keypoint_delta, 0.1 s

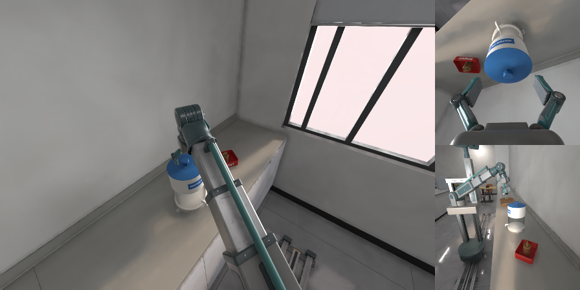R -114 446 488, -13 96 27, -89 0 -46, 96. Base. Camera 833, 0 61 79, 100 0 0

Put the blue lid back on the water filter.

done
